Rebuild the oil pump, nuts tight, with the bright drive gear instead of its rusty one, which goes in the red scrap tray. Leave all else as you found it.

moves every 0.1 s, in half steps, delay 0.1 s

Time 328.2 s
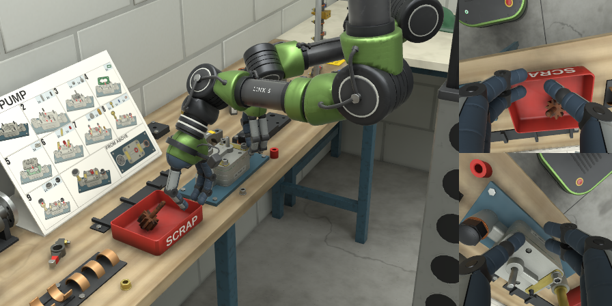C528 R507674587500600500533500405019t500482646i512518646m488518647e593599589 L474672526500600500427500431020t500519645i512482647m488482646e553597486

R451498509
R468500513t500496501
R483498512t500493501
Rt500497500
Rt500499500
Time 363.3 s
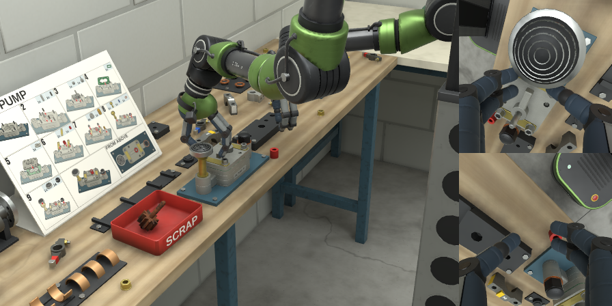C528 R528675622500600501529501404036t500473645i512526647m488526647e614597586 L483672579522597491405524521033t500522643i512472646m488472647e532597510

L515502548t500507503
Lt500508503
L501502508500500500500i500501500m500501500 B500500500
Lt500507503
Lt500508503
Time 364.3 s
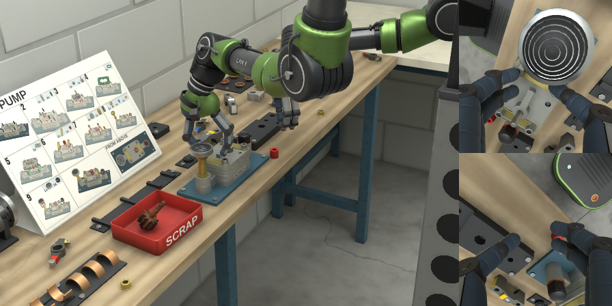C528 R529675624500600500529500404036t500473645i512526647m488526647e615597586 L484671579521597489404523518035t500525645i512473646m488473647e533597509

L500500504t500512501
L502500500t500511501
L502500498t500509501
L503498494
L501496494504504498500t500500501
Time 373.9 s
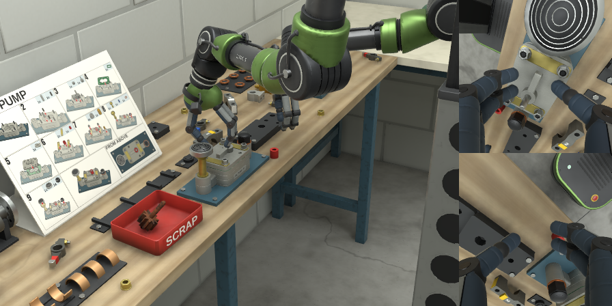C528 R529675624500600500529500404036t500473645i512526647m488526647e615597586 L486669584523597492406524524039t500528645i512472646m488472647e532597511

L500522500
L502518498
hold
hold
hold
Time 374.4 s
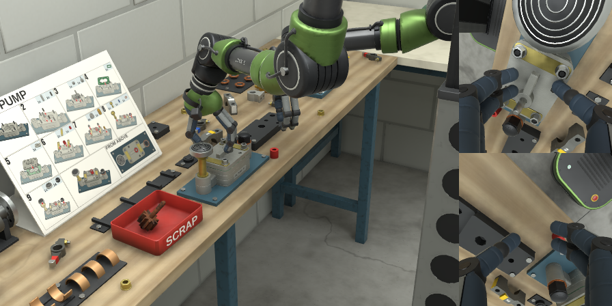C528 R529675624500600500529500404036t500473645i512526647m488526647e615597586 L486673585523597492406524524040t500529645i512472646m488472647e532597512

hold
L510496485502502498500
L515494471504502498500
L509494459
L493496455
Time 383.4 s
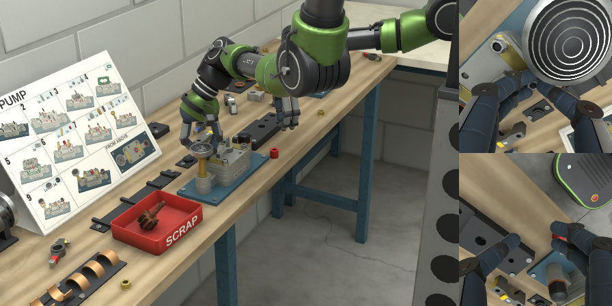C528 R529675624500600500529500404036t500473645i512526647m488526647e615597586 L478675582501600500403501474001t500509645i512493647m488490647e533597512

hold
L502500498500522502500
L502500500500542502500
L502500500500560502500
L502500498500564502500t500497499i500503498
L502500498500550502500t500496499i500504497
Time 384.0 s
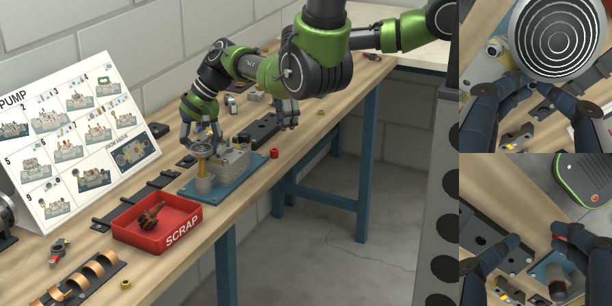C528 R529675624500600500529500404036t500473645i512526647m488526647e615597586 L478675582501600500400501490001t500509645i512492647m488490647e534597510

Lt500494498i500505496
Lt500490497i500506496
Lt500486495i500507496m500511495
Lt500483493i500508497
hold
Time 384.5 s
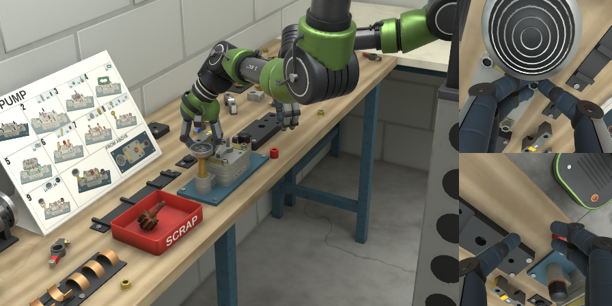C528 R529675624500600500529500404036t500473645i512526647m488526647e615597586 L478675583500600500401500512001t500511646i512493645m488491647e535598507

Lt500498499i500501501m500509496
Lt500500499i500501500m500504499
Lt500502500i500500499m500500499
L500498498t500502500i500498499m500498500
L500496498500502500500t500503500i500496499m500496500
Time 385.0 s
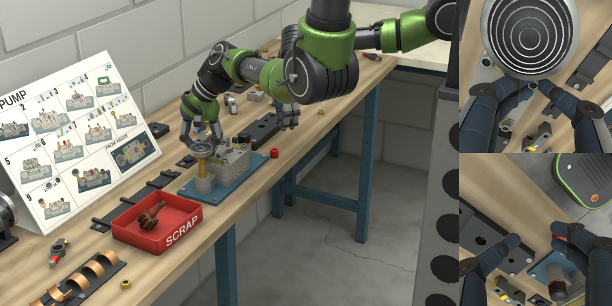C528 R529675624500600500529500404036t500473645i512526647m488526647e615597586 L478675582500600500401500512003t500512646i512493645m488490647e535598506

L502486500t500504500i500495500m500495500
L508474501t500507499i500491501m500492500
L519470506i500493502
L529472509m500496500
L525480509t500501500
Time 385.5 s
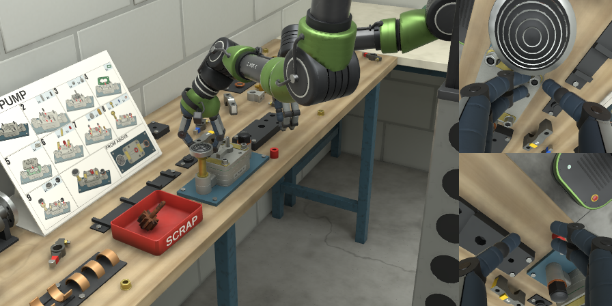C528 R529675624500600500529500404036t500473645i512526647m488526647e615597586 L479672583500600500401500513017t500518646i512485645m488483647e536598506

Li500499501
Li500499500
hold
hold
L500490498500484500500
L496486496500468500500
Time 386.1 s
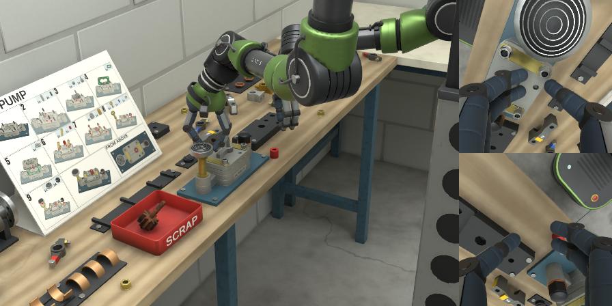C528 R529675624500600500529500404036t500473645i512526647m488526647e615597586 L482670584500600500401500513020t500519646i512483646m488482647e536598505

L492490495500444500500
L489502493500426500500
L489512493500412500500
L487518493498406500500
L487520493498412500500
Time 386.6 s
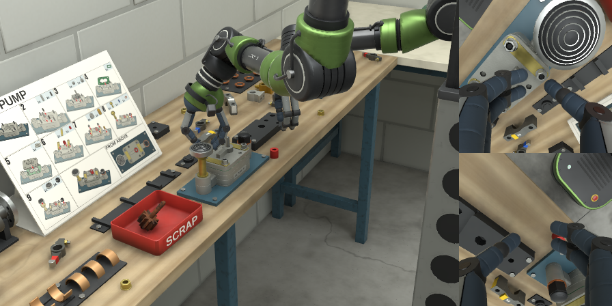C528 R529675624500600500529500404036t500473645i512526647m488526647e615597586 L480670583501600501404501472020t500519646i512482646m488482647e533597512

L489522493498424500500
L493522493498448500500
L496522496500470500500
hold
hold
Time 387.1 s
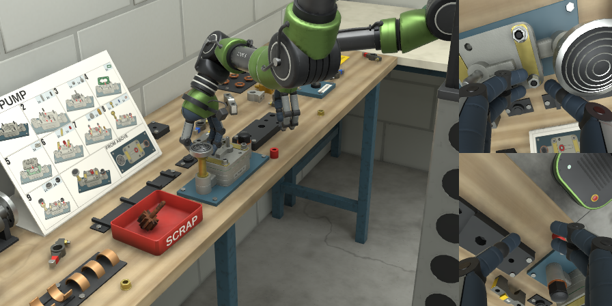C528 R529675624500600500529500404036t500473645i512526647m488526647e615597586 L478674582501600500423501436020t500519646i512482646m488482647e529595519

hold
hold
Lt500491500i500508501m500509500
Lt500488499i500509500m500510499
Li500510499m500510499
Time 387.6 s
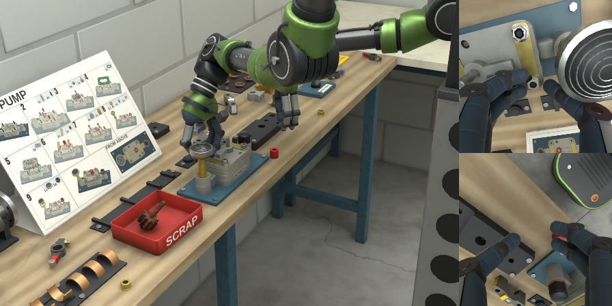C528 R529675624500600500529500404036t500473645i512526647m488526647e615597586 L478675582501600500424501435009t500513646i512487647m488487647e529595519

L502500498i500511497m500507498
Lt500493498m500510497
Lt500490497i500510497m500513496
Lt500486496i500512496m500513495
Lt500484494i500513495m500514494
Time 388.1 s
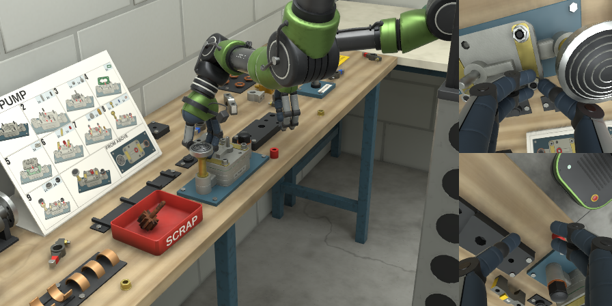C528 R529675624500600500529500404036t500473645i512526647m488526647e615597586 L478675582501600500424501435002t500511646i512492646m488492647e529595520

Lt500481492i500514493m500515493
Lt500479490
hold
hold
L502500498500520502500
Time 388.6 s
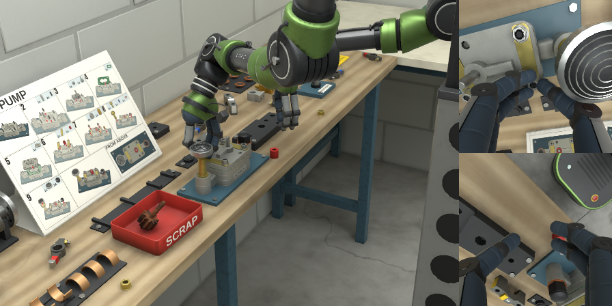C528 R529675624500600500529500404036t500473645i512526647m488526647e615597586 L478675582501600501424501435001t500510647i512492647m488491647e529595519

L500500500500536502500
L500500500500536502500
Lt500496497
L502500498t500494495i500512494
Lm500513494
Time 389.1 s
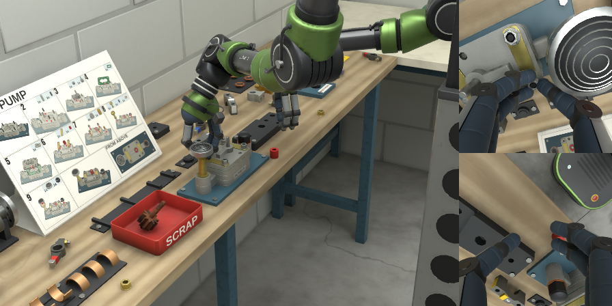C528 R529675624500600500529500404036t500473645i512526647m488526647e615597586 L478675582500600501414501448002t500512646i512493646m488492647e530596517

Lt500489493i500510495m500511495
Lt500485492
L498498498500504500500t500481492
L498498498500518500500
L500498498500534500500
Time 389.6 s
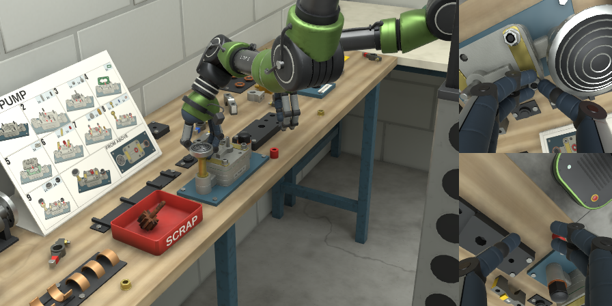C528 R529675624500600500529500404036t500473645i512526647m488526647e615597586 L478675582501600501414501450002t500511645i512493646m488492647e531596517

L500498498500548502500t500496500
L502500498500552502500t500494500
L502498498500540502500t500491499
L500498498t500487497
Lt500484494
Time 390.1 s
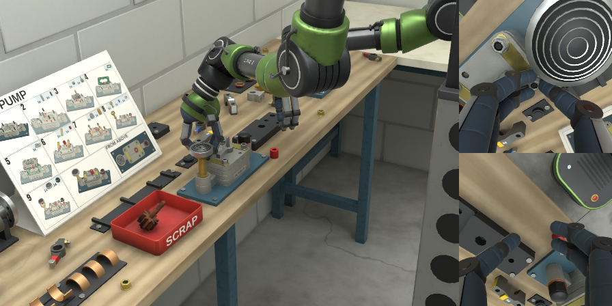C528 R529675624500600500529500404036t500473645i512526647m488526647e615597586 L478675582500600501403500476002t500511648i512493646m488492647e533597512

L500498498500504500500t500481490m500509496
hold
hold
L502500498500516500500
L502500498500532502500
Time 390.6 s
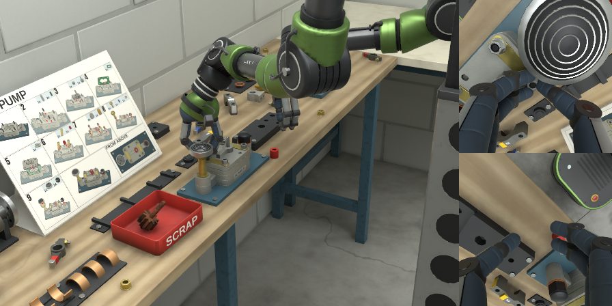C528 R529675624500600500529500404036t500473645i512526647m488526647e615597586 L478675582501600501402501479001t500510646i512492646m488491647e533597511

L502500498500546502500
L502500498500548502500
L502500498500536500500
L502500498500522500500
hold
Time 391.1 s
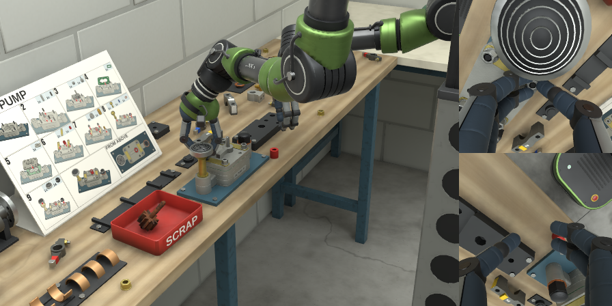C528 R529675624500600500529500404036t500473645i512526647m488526647e615597586 L478675583501600501400501504002t500510646i512491647m488491647e535598508

hold
hold
hold
L502500498498516502500
L502500498498532502500
L502500498500546502500
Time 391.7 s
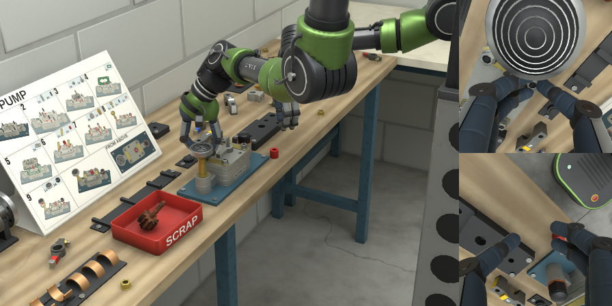C528 R529675624500600500529500404036t500473645i512526647m488526647e615597586 L478675583501600501400501507002t500510646i512491647m488491647e535598507

L502500498500548502500
L502500498500536500500
L502498496500522500500t500496498
Lt500495496
Lt500493495
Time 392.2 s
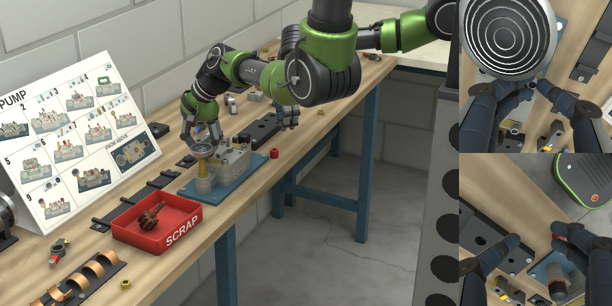C528 R529675624500600500529500404036t500473645i512526647m488526647e615597586 L478675583501600500405501532002t500511646i512491646m488492647e536598504

L500498498500502502500t500489493i500510495m500505498
Lt500485492i500509496
Lt500481491
Lt500493498i500507497m500504498
Lt500499500i500503499m500502499
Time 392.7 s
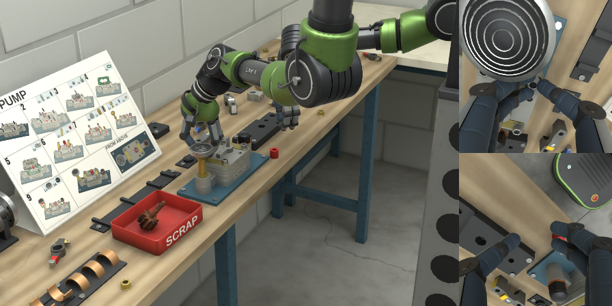C528 R529675624500600500529500404036t500473645i512526647m488526647e615597586 L478675583500600500406500533002t500510644i512491647m488491647e536598504

Lt500503501i500501500m500501500
L502498496t500503500i500499500m500499500
L502496496t500504500i500497500m500497500
L504486498t500505499i500496499m500496499
L508474499t500507500i500491499m500490499
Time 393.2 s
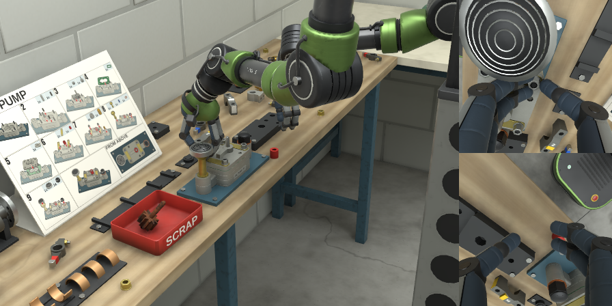C528 R529675624500600500529500404036t500473645i512526647m488526647e615597586 L478674583500600500406500533009t500515645i512489647m488489647e536598504

L518470502t500504500i500493500m500490499
L530472503m500494500
L528480503m500498501
hold
Lm500501500
